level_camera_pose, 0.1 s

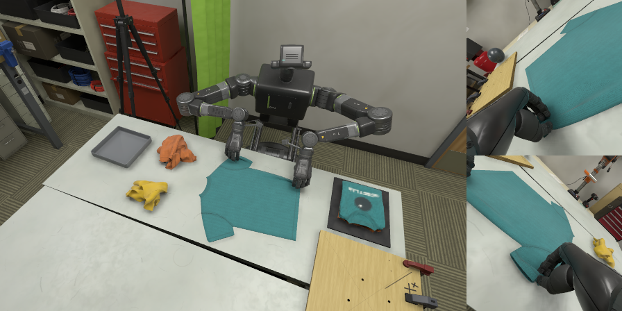R 42 1010 930, 0 100 0, -25 0 -97, 2, tips 15 37 125, 21 53 126, 4 55 125, -12 52 122, -28 55 109. L 317 1011 772, 0 100 -1, 25 1 97, 8, tips 15 -34 124, 21 -56 125, 4 -56 125, -12 -54 122, -28 -56 109. Base. Camera 1026, 2 73 68, 100 -2 0
R511752483500600500475500403002t500500500i500500500m500500500r500500500l500500500 L579753443500600499525501597008t500500500i500500500m500500500r500500500l500500500 B500500500

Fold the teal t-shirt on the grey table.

R510753482500600500475500403000t500506500i500494498m500496501r500496500l501495500 L579753443500600500525500597000t500495500i500504500m500505500r500506500l500505500
